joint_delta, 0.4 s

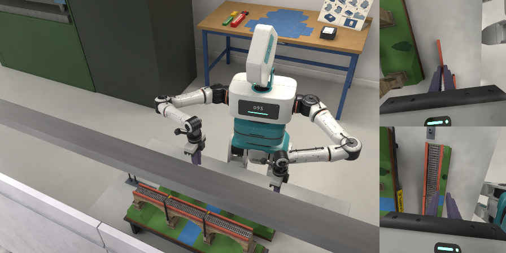R joints 99 51 -83 105 -81 102 156, 439 -241 223, 0 0 -100, -98 19 0, 21. L joints 84 42 -94 115 82 -85 -26, 396 152 64, 0 0 -100, -98 18 0, 7. Torso joints 358. Base. Camera 1512 184 1444, -71 -29 -64, -32 94 -8

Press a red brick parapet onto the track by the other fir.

R498508501497497502471500 L506501506501508494499493 B500500502
